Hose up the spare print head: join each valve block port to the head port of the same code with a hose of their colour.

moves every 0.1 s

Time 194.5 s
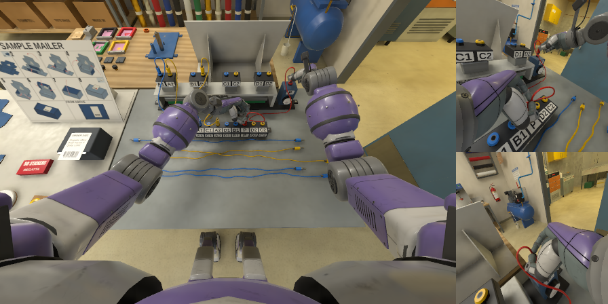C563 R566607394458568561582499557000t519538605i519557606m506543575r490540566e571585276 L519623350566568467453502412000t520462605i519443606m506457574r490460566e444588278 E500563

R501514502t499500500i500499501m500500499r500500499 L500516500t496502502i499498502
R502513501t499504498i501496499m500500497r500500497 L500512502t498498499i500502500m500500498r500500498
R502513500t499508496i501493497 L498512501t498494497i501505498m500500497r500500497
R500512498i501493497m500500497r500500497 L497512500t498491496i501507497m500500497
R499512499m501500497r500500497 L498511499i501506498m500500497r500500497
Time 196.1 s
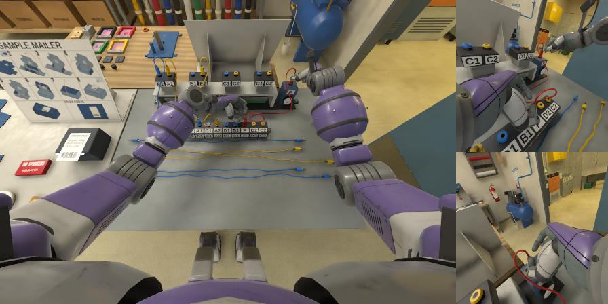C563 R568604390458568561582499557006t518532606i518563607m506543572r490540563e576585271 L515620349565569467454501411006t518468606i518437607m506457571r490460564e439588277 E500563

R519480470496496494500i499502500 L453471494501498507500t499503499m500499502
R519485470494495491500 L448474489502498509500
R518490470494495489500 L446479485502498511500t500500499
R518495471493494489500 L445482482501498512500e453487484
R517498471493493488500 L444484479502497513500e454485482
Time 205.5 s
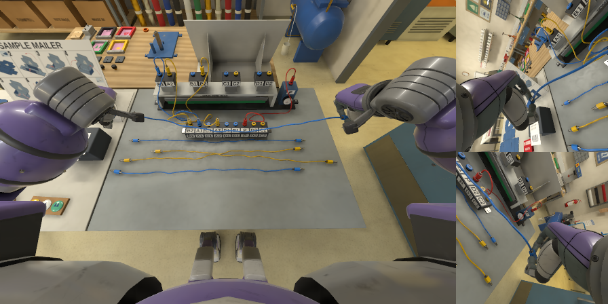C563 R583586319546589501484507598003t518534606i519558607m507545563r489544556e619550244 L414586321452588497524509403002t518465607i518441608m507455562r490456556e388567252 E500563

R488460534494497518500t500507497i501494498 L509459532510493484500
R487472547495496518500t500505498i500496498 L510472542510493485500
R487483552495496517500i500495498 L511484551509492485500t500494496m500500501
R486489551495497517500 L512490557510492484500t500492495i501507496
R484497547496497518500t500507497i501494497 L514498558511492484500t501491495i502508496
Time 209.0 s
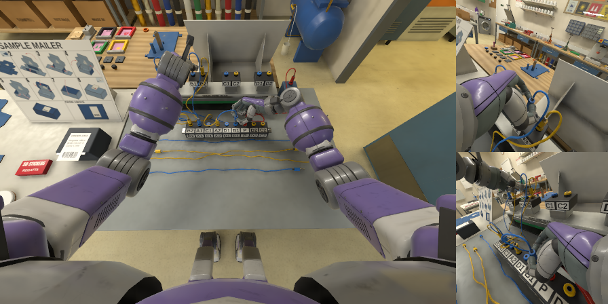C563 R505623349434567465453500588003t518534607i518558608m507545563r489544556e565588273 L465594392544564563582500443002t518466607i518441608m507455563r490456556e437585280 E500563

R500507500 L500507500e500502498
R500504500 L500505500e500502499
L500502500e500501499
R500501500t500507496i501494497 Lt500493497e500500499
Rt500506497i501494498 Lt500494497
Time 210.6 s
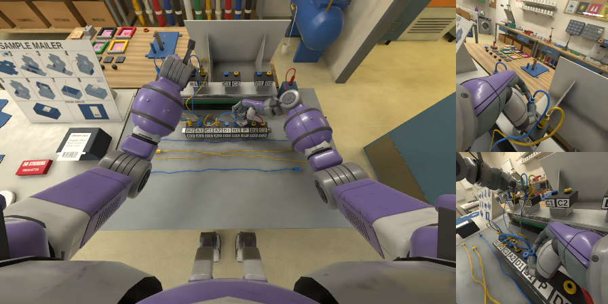C563 R506624349434567465453500588002t518535607i519558608m507545563r490543556e565589273 L465596392544564563582501443002t519465607i518441608m507455563r490457556e438586280 E500563

hold
R501506499 L501506500e497500499
R501509499 L501508500e495499500
R500510499 L501510501e497500499
R500509499 L502509501e500501499
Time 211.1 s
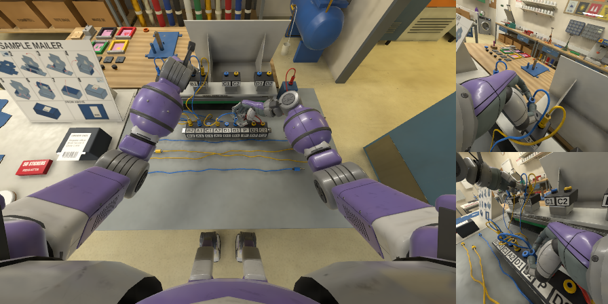C563 R506625349434567465453500588002t518535607i519558608m507545563r490543555e565589273 L465597393544564564582501443002t519465607i518441608m507455563r490457556e436585280 E500563

R501508498499500500500
R501508498
hold
hold
hold
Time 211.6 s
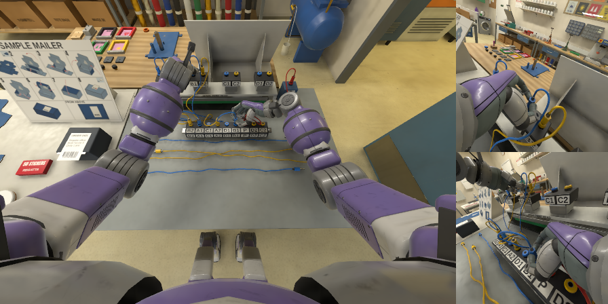C563 R505626349434566465453500588000t520537606i518559609m507545563r490543555e564589273 L465597393544564564582501443002t520465607i518441607m507455563r490457556e436585280 E500563

hold
hold
R501503500500500500500t502524483 L501503500500500500500t500479486i504519488
R500500501t500518489i504481487m500499503r500499502 L500500500t500492496i501507497
R500500500500501500500t499504498i501495495m500499506r500499505 Lt500501500i500499500
Rt497493501i499505499m500498508r500496507 Lt500502500
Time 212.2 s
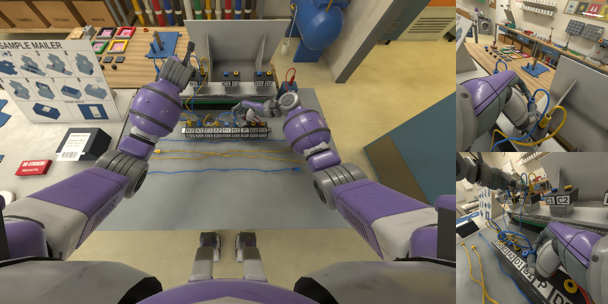C563 R505626348433566466454499589000t520537606i518559609m507544565r490542557e564589272 L464597392544564564582501443002t520465607i518441607m507455563r490457556e436585279 E500563

Rt497491502i499507499m500499508r500498509 Lt500502500i500498500
Rt497490502i499508500m500499504r500499508 Lt500503500i500498500
Rt499493500i500504500m500501504r500501506 L500500500t499506500i499494500m500501502r500501502
Ri500501500r500500502 Lt499505500i499495500m500501506r500501505
Rt500498499i500499500r500500499 Lt498503499m500502507r500501505
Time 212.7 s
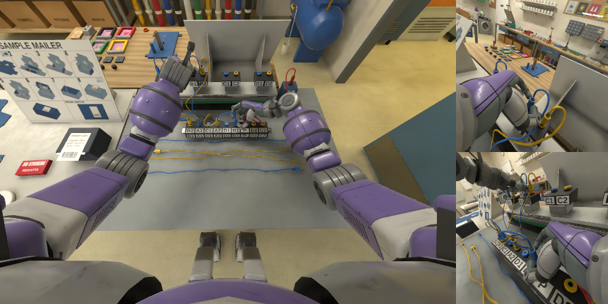C563 R505626348433566466454499589014t517526607i518567607m507543574r490540568e564589272 L464597392544564564582501443011t519471607i518436608m507456565r490458558e436586279 E500563

R500498501t500502499i500498500 L500499500t498496499i500503500m500500509r500502508
R500488501500499499500t500509500i500495500 L500489501497500501500t499495499i501505500
R500479501500499497500t501511500 L500480501494500503500
R500486501i501495500 L501486500t500497500i501505500
Rt501500500i501495500 L501498500i500503500
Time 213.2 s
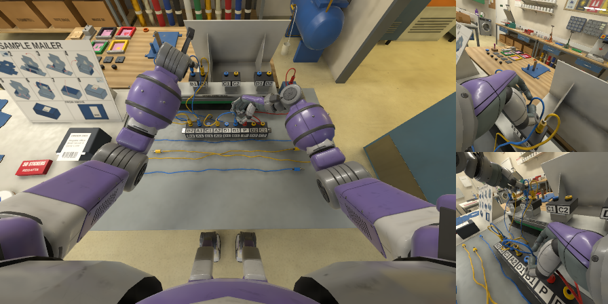C563 R505620349435568466453500588003t518535606i518561608m507544575r490540566e566588273 L464591392542568560582500443004t518467606i518440608m507456574r490460566e436583283 E500563

R499503500t500498500 L500504500
R499503500t500499500i500498500 L500503500t500498500
R500505500t500502500 L500505500t501497498i501506498
R500506499t500504498i500495498m500500499r500500499 L500506500t500500501i500501500
R500507499t500501500i500500501m499500500r500500501 L500508500t500497498i500504498
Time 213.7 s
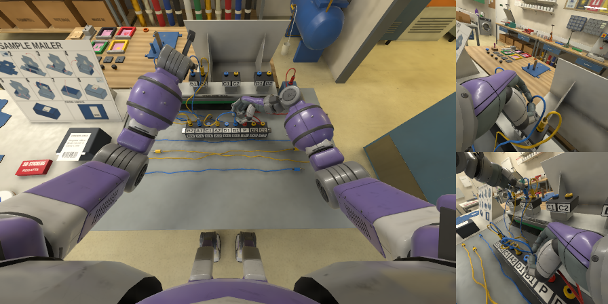C563 R505621349435568465453500588001t518535606i518558608m507544575r490540566e566588273 L464593392542568560582500443000t518464605i519444607m507456574r490460566e436583282 E500563

R501510499t499504498i501496498m500500499r500500499 L501510500t499500501i499497501
R501512498t499507497i501493497m500500497r500500497 L502512500
R501515497t499508497i501493497r500500497 L502515500t498501502i499497502
R501516497m500500497r500500497 L501516501i500498502
R500516498t499506498m500500497r500500497 L500516502t499498500i500503500m500501499r500499499
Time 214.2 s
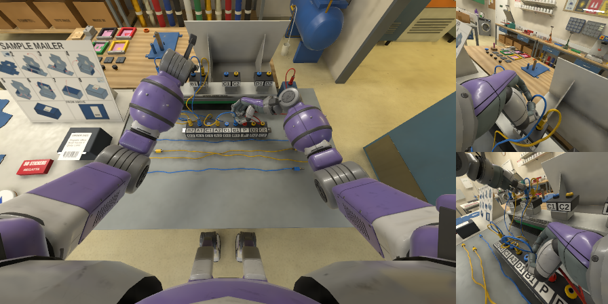C563 R505623350434568467453498588000t520538604i519556605m507544571r490540563e565589274 L465594393542567561582501443000t519463605i519443606m507456574r490460566e437584283 E500563

R501516500m500500497 L498516502t500494497i501506498m500500497r500500497
R503515500m500500497r500500497 L497515501t500490495i502510496
R504515499t498507498m500500497r500501497 L498515499m500500497r500500497
R505515498m500500497 L500511499m500500497r500500497
R504515497m500500497r500501497 Lt497491496i498508497m500500497
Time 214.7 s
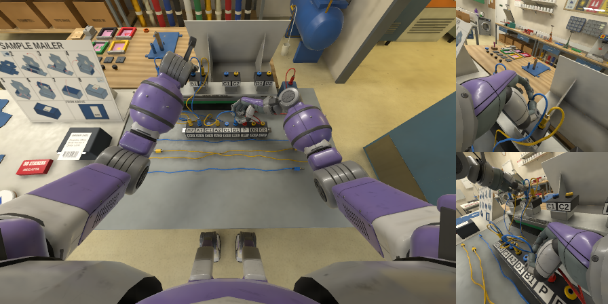C563 R505623350434568467453498588000t521538603i519555605m507544566r490541558e565588274 L465596393542567561582501443000t522461604i523445606m507456570r490460562e437584282 E500563

R502515497m500500497r500501498 L500509502t497493497i497507497m500500497r500499497
Lt497494498i498506498m500500497r500499497
Lt499495498i500505498m500500497
Rm500501499r500501499 Lt499497499i500504499m500500497r500499498
Li500503500m500500497r500499498
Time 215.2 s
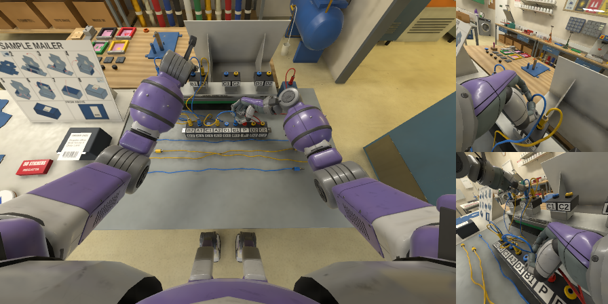C563 R505623350434568467453498588000t521538603i519555605m507544563r490542556e565589274 L465595393542567561582501443000t519462604i519444606m507456565r490459558e437584282 E500563

R502514497 Lt499498500m500499498
R503508497 Lr500499499
R504503497
R503499497499500499500
R501497498t499505498
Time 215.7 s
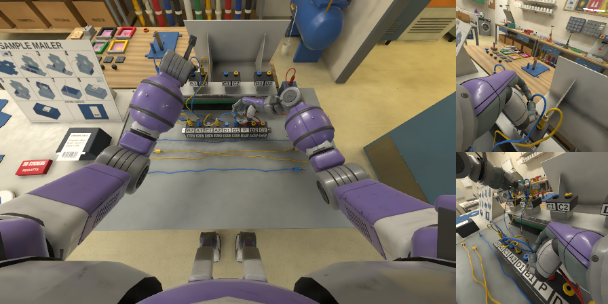C563 R506622348435568466453499588000t518538605i519556607m507545563r490543556e566589273 L465595393542567561582501443000t519462604i519444606m507455563r490457556e437584282 E500563

R500497500t500504498i501495498
R500499501t500502500i501497499
R500502501t500500501i500498499m500500502r500500502
R500505501m500499503r500499503
R500508501i500498499m500499504r500499504 Li500502500
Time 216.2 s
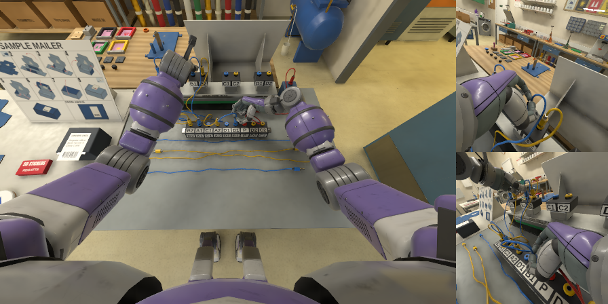C563 R505621349435568466453499588000t518537605i519555607m507544565r490542558e566589273 L465595393542567561582501443000t519462605i519444606m507455563r490457556e437584282 E500563

R500512500i500499500m500499504r500499503
R500514499r500499503 Lt499498500
R500516499t499500501m500500503r500499503 Lm500500501r500500501
R500516498m500500503
R500516496
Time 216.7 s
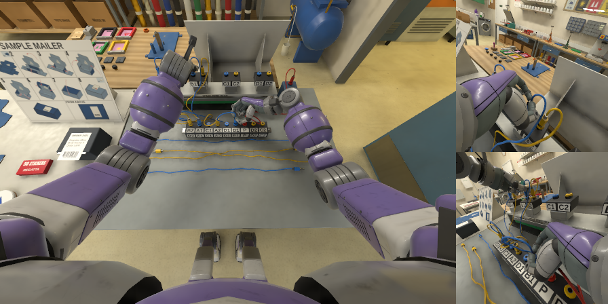C563 R505622350434568467453498588000t520537605i519555606m507543569r490541562e565589273 L465595393542567561582501443000t519462605i519444606m507455564r490457557e437584282 E500563

R500516497t498501501
R500514500t498502500i500498501m500500499
R502514500t498503500i500497501m500500498r500500498
R503514499i500498501m500500497
R504513498r500501498
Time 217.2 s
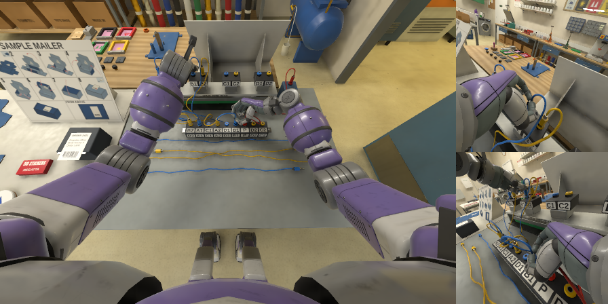C563 R505623350435568467453498588000t520536605i519554606m507544568r490541561e565589274 L465595393542567561582501443000t519462604i519444606m507455564r490457557e437584282 E500563

R503514496t498503500i500499501 Lm500500499
Rt498502500 Lr500500499
R501514498m500500501r500500501
hold
R501513498t498503500i500498501m500501500r500500499
Rm500501498
Rr500500498
R501512498 L500511500
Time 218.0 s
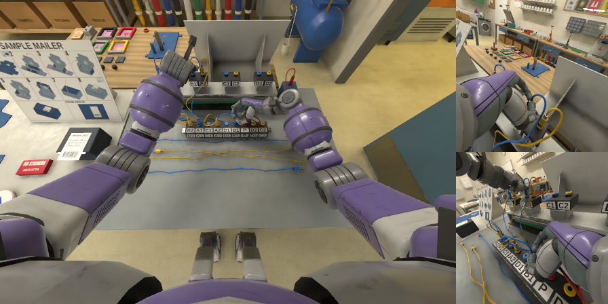C563 R505623349435568467453498588000t520537605i520555606m507544567r490542559e565589273 L465595393542567561582501443000t519462604i519444606m507455563r490457556e437584282 E500563

R500507499499500500500t497500501i499501502m500499501r500500501 L500506500499499500500t498501501i499499501m500501503r500501502
R501499500500500500500t497495502i498508502m500499505r500499505 L499499498500500500500t498507502i498493501m500500506r500502506e495500499
R509489502500501499500t497491503i498512502m499499507r500498507 L493490491500501501500t498511503i498489502m499501510r500502506e487500496
R520477504501501498500t498490503i498512501m500500503r500499505 L487480481499501502500t499511503i499490501m500501508r500501506
R532468498501502494500t499493501i499506500m500500502r500500503 L481475470497503506500t499506501m500501504r500501505
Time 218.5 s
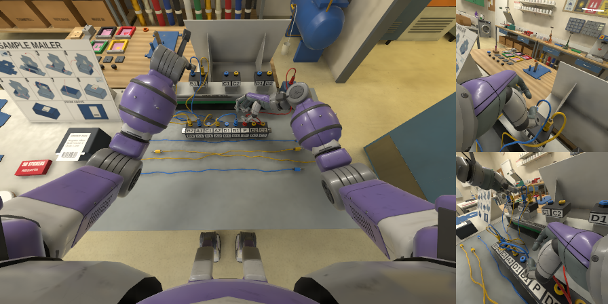C563 R511616349436570469455498589012t517528608i517566608m506543572r490540565e569588272 L461589386541569560581502442012t517472608i518434608m506457573r490460563e433584280 E500563

R540466490501503489500t500498499m500500502 L477478462494505510500t500502499m500500502
R544469481502504485500 L475485457491507514500r500500502e463495485
R546472474503504481500 L472492454489509517500e459492483
R542480470503505479500 L471500454488510519500e460490481
R539486470504505478500 L470506455487511521500e461488480
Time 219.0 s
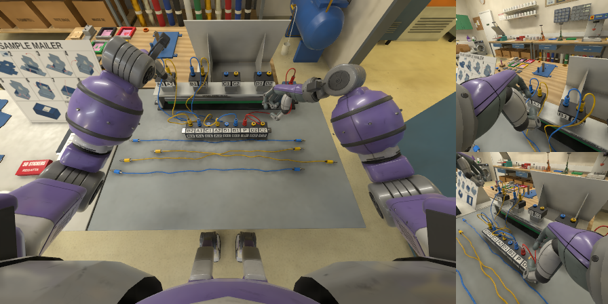C563 R533602340457587477463506593013t517527607i517567608m506543574r490541566e590582263 L448583365528585545571513431014t517473606i518433608m506457574r490460566e414582271 E500563

R533493473504506477500 L469512458486511522500e462486478
R528499476503506476500 L468516460486511522500e464484477
R524504478503506476500 L468517462487511522500
R521508480503506476500 L468519464487511522500
R518509481503505476500 L468520465486511521500
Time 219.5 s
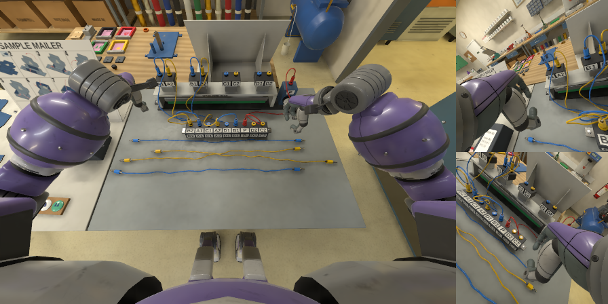C563 R550602327496599487478512597013t517527607i517567608m506543574r490541566e601576254 L429591343496598521548520415014t517473606i518432608m506457574r490460566e395573259 E500563

R517511482504506476500 L467522466486511522500
R515513483504506476500 L467524467487511522500
R514515483504506476500 L467525466487511521500
R513517483504506477500 L468527466487510521500
R513521482503506476500 L468530465488510521500
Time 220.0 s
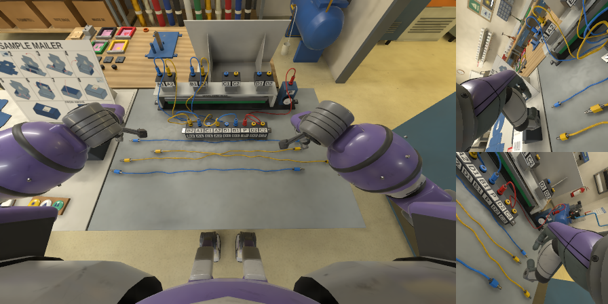C563 R560610316542590493496510599013t517527607i517567608m506543574r490541566e601577252 L408606322455589501520511403014t517473606i518432608m506457574r490460566e382561245 E500563

R513525480503506477500 L469534463488510520500
R512529477504506478500 L471538462488510519500
R510532476503504482500 L476540464490508516500e495491488
R507535477502503486500 L482540467493506512500
R504531482502502492500e496507489 L490534476496503507500
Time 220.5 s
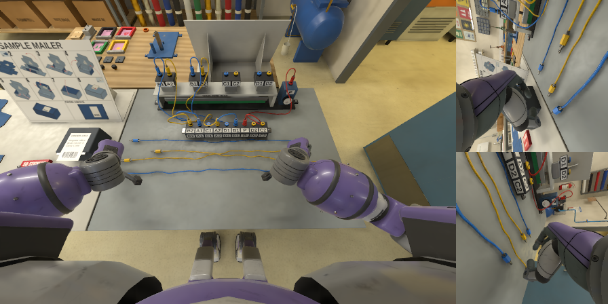C563 R567625304569572492507504600013t517527607i517567608m506543574r490541566e597583246 L394625303431572496504498400014t517473606i518432608m506457574r490460566e377554237 E500563

R502526485501501496500 L495528482498501504500
R501515492 L499516491
R500506497 L500506497
hold
hold
hold
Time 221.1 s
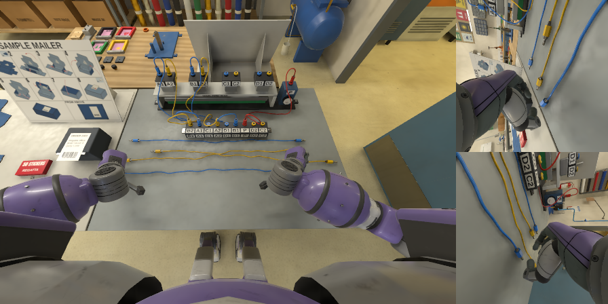C563 R567631301570571492508503600013t517527607i517567608m506543574r490541566e596584244 L393630300429571495503497400014t517473606i518432608m506457574r490460566e378557234 E500563

hold
hold
R501510500500497500500 L496510501499510500500
R502519500500494499500 L493519501499518500500
R501519499500495499500 L494520500499515499500
R500516500500497500500 L497516500500509499500
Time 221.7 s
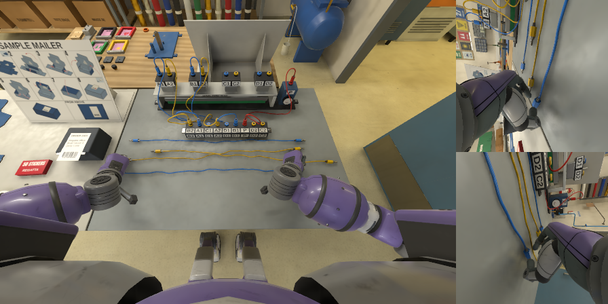C563 R567637301571570496502503600013t517527607i517567608m506543574r490541566e597584242 L391637301430571508484496401014t517473606i518432608m506457574r490460566e377554233 E500563

R500512501 L499512500500504500500
R500508500 L500509499500502500500
R500504499 L500505500
R500503499
Li500500501
Ri500500501
hold
Rt500503500i500498501 Lt500497500i500502501
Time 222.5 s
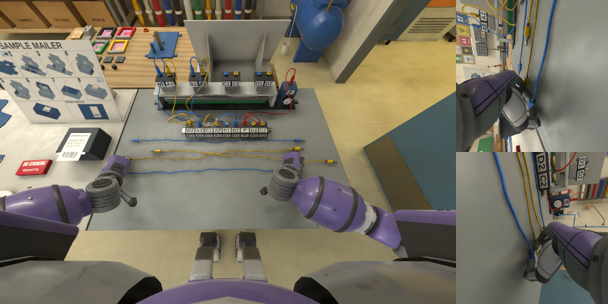C563 R568639302571570498501503600013t517527606i517567607m506543574r490541566e596585242 L391640301430571511481497402013t517473606i517433607m506457574r490460566e377555233 E500563

Rt500505500i500496501 Lt500495500i500504501
hold
Ri500495500 Li500504501
Ri500495500 Lt500498500i500504501
Rt500501500 Li500505500
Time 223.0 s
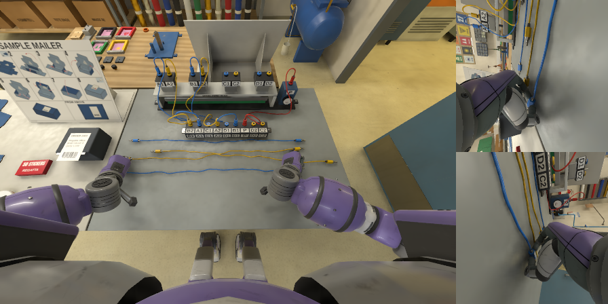C563 R567639302571571498501502600007t517532606i518564608m506543574r490541566e596585242 L391639301430571511481497402007t517468606i518436608m506457574r490460566e377555233 E500563

Rt500502500i500495500 Lt500498500
Rt500502500 Lt501498500i501505500
Rt501503500i501495500 Lt500497500
Ri501495500 Lt500499500i500504501
Rt500501500i500497500 Lt501498498i501503499m500500499r500500499
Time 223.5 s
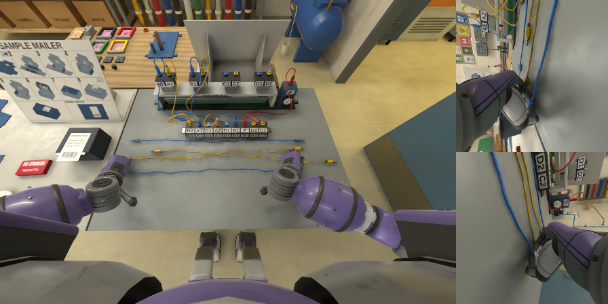C563 R567639302571571498501502600003t517534607i518562608m506543574r490541566e596585242 L391639301430571511481497402003t517466607i518439608m506457574r490460566e377555233 E500563

Rt501502498i501496498m500500499r500500499 Lt501494496i501507496m500500497r500500497
Rt501507496i502491496m500500497r500500497 Lt501489494i502511494
Rt502511494i503488494 Lt501490495m500500497r500500497
Ri502488494m500500497r500500497 Lt501490495m500500497r500500497
Rm500500497r500500497 Li502510496m500500497
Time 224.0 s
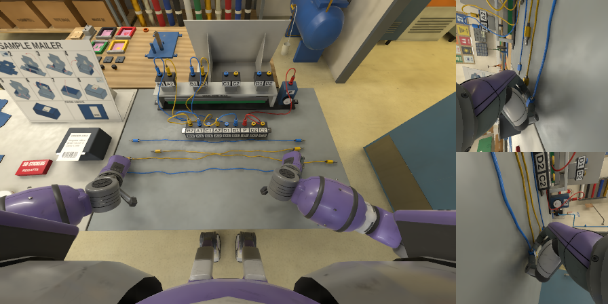C563 R568639302571571498501502600002t518535606i519561607m506543571r490541563e596585242 L391640301430571511481497402001t517464605i518441606m506457570r490460562e377555233 E500563

Rm500500497 Lm500500497r500500497
Rm500500497r500500497 Lm500500497r500499497
Rm500500497r500500497
Rt502513493i503486493m500500497 Lm500500497r500499498
Rt502516490i504483490m500500497r500501497
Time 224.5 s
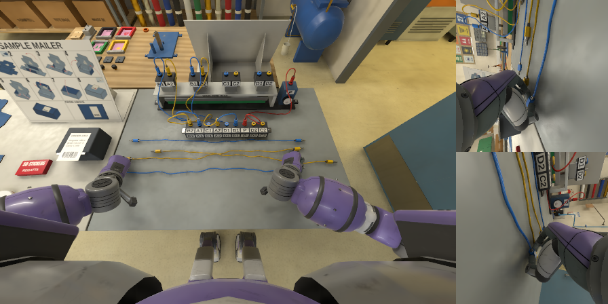C563 R568639302571570498501502600002t518535606i518561607m506543566r490541559e596585242 L391639301430571511481497402001t518464605i519441606m506456566r490459558e377555233 E500563

R500504497t502517490i504482490 Lm500499497r500499498
R500504496m500501498
R500503496r500501499
R500503496
hold
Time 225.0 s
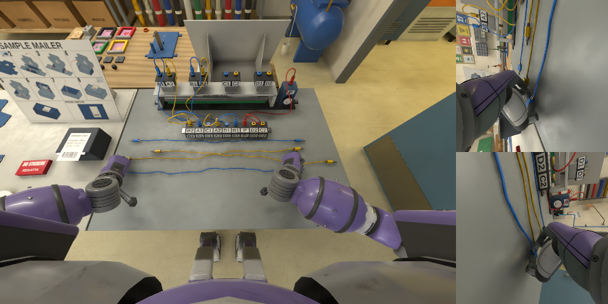C563 R567639302571571498501502600001t517536606i518560607m506544563r490542556e596585241 L391639301430571511481497402001t518464605i519441606m506455563r490458556e377555233 E500563

hold
hold
R501489499499500500500t502515491i503484491m500501499r500501500 L502489499499500499500
R502474501500501501500t502514492i503485492 L505473501
R506459505502502503500t501512493i502487493e514485506 L510458505499501498500
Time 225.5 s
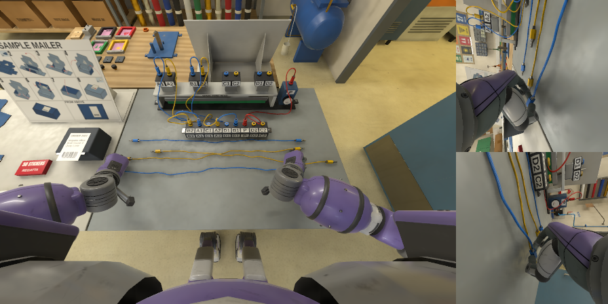C563 R568634301570571497502502600001t518536606i520560608m506545563r490543556e598583241 L392634301431572511481496402001t518464605i519441607m506455563r490458556e376550233 E500563

R511451506503502504500t501508496i500491496r500500499e519480507 L515450506498501495500t501494498i501507497r500499499
R516446511503503505500t500506497i501493497e521476507 L519446511498501494500t501496498i501506497
R519445517503504507500t501507496i502492496e520474508 L522445517498500493500t501494498i501507497m500499500r500499500
R520448525504504508500t501508495i502491495e517474511 L523448525497500492500t501492496i501508496
R519451530504505508500t501509495i502490495e514477514 L522451531496501491500t500493497i500507497
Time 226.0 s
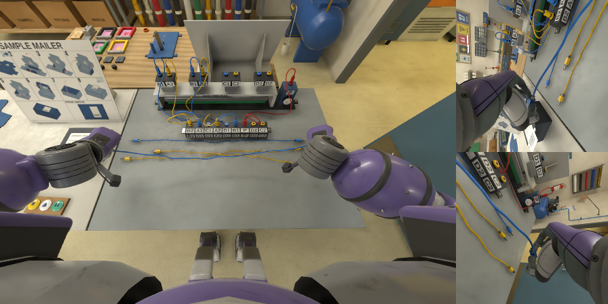C563 R576606309561579498507496600002t518535606i519559608m506545563r490543555e608571246 L403606309440579509479495402002t518465606i519441607m506455563r490457556e373535238 E500563

R517448533506506509500t501508496i501492496 L522449531496502489500t500495497i500505497
R512447532507506512500t501507496i501493496 L521448527496502487500t500497498i501504498
R505448530508507515500t500505497i500495497 L520449528495502484500
R498453529509509517500 L517453532494502482500
R492464539510509517500i501495498 L515463542494502481500
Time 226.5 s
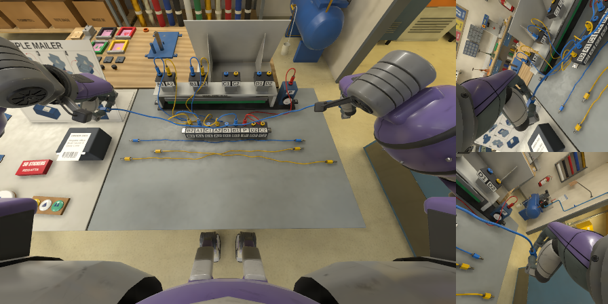C563 R580579326540591503522487597002t518535606i518559607m506545563r490543555e609564257 L414579325463593503474493404003t518466606i519441607m506455563r490457556e375540246 E500563

R488475550510509517500e477507537 L514475550494502481500t500495498i500505498
R486486557509509517500 L514487552494503481500t500494498
R485494558510509518500t501507497i501493497r500500501 L515495549494503481500t500495498
R483501558511509519500t501508496i501492496 L520502544494502481500t500493498i501506498
R481506556512510519500t501510495i502491495 L527509539494502480500t500492497i501507497
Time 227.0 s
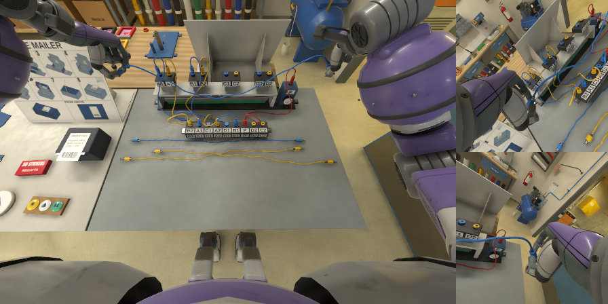C563 R571572356509598516544482588002t518535606i518559608m506545563r490543556e594568275 L425572350498600491466491406002t518465606i518441607m506455563r490457556e389553271 E500563

R479509549512511520500t501511494i502490494 L540514530494502479500t501491496i502508496
R477509539512510519500t501512494i502489494 L551517520494502479500t501490495i502509495
R478507527511509517500 L557517509494502481500t501491496
R480506519510509516500t501513493 L558517501495502483500t500496498i500505498m500500499
R480506514509508515500e483510500 L559518497496502485500e522520505
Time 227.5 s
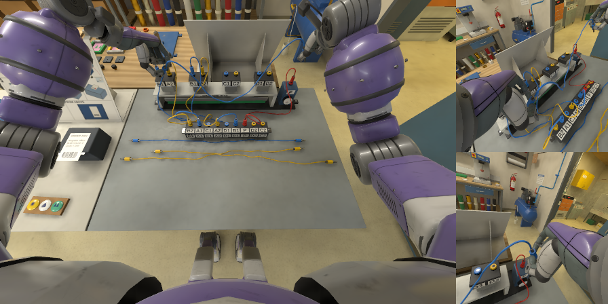C563 R559574376481592535565485575002t518535606i518559608m506545563r490543556e579575282 L453580359533592479459494409002t518465606i519441607m506455563r490457556e405563283 E500563

R480506512508507514500t501511494 L558520495496501486500e522520502
R480508513508507513500t501507496i501493496r500500499 L557524495495501486500i501505497
R480511514507507513500t501506497i501495497 L555530495495502486500m500500501
R481514516507506512500 L550536497496502487500t500494497
R482517519507506512500 L547542498497501487500t500495498
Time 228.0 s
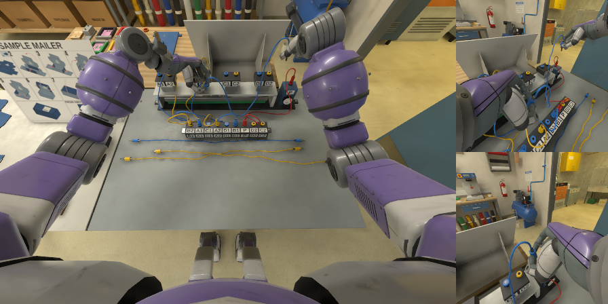C563 R547579385465579551576493564002t518535606i518559608m506545563r490543555e569580282 L484594357553579470455497411002t518465606i518442607m506455563r490457556e419575284 E500563

R484520519506505510500i501494497 L540546500497501489500t500494497
R486519518505505508500t501508496i502493496 L531544501497501491500t500493497i501506497
R489517516504504506500t501509496i502491496r500500501 L523539501498500493500t501492496i502508496
R492514512503502504500t500506498i501494498e496498503 L516531501499500496500t501490495i502509495
R496507507501501502500e502497503 L508518501500500498500t501489495i502510495
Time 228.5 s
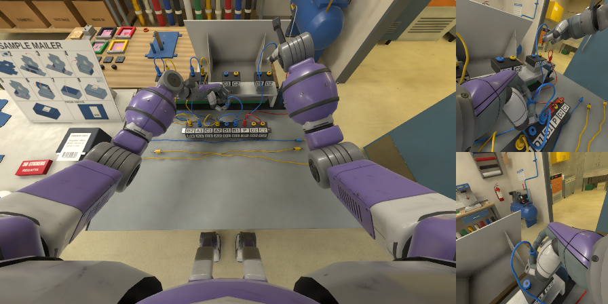C563 R540588394459569559582499558002t518535606i519559608m506545563r490543556e561582283 L500615356564568465453499412002t518465606i519442607m506455563r490456556e433582282 E500563

R499502502 Lt501488494i501511494
Lt501490495i501509495
Lt500494497i501506497m500500499
Lt500496498i501505498
hold
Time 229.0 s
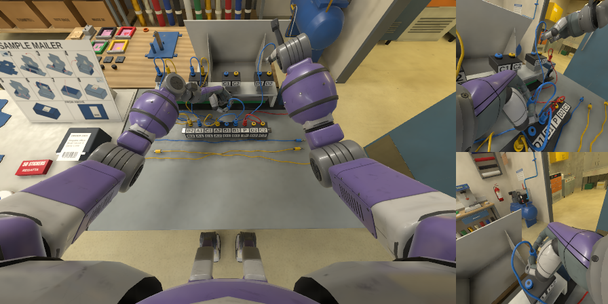C563 R540588395459569560582500557002t517535607i518559608m506545563r490543556e561581283 L501616357565568465453500412002t518465606i518442607m506455562r490457556e434583282 E500563

hold
R489504497e500499500 L497504490499500495500
R479508495499500499500e499499501 L495509481498499490500
R477510495499500498500e496500501 L495513479497499490500t500494497i501505497m500500501
R482511496e498500501 L497513484498500492500t501495498
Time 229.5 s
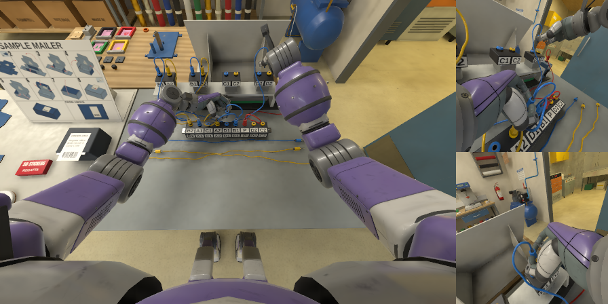C563 R533591393460570559582499557002t517535607i518559608m506545563r490543556e560581284 L500619351572560464454502411002t518465606i518442607m506455562r490457556e433587276 E500563

R490510498499499499500e502499501 L499510491499500495500t501494498i501505498
R497510499e504499501 L500510496
R499508500e502500499 L500509499
R500508500e501501498 L500508499
L500505500t500494497i501506497
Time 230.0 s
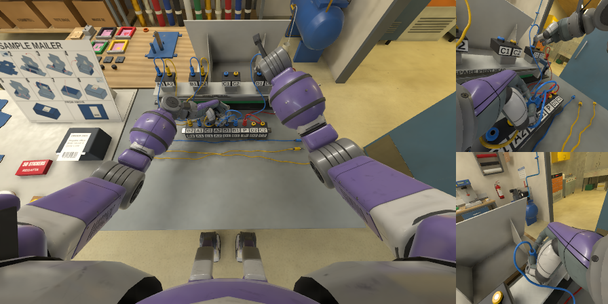C563 R530596392460571558581499558002t518535607i518559608m506545563r490543556e561581284 L499624348574557464454504411002t518465607i519441608m506455563r490457556e433589274 E500563

Lt500492496i501507497
Lt500491495i501508496
R500501500 Lt501490494i502509495
Rt501507496i501493496 Lt501489494i502511494
Rt501508495i501492495 Lt501487493
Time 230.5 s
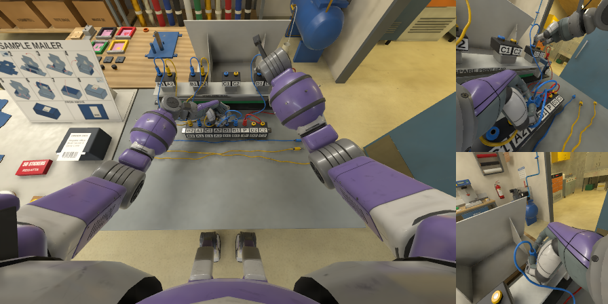C563 R530596392460571558581499558002t518535607i518559608m506545563r490543556e561581283 L499624348574557464454503411002t518465606i519441607m506455563r490456556e434589274 E500563

Rt502510495i502491495 Li502512494
Rt501511494i502490494
Rt502515492i503487492m500500501 Lt501485491i503514492
R499501500t502518489i503484489 L500502499t503477485i505521486r500501501
R499502500t501514492i502487492m500500499 L499503498t503475482i505523483
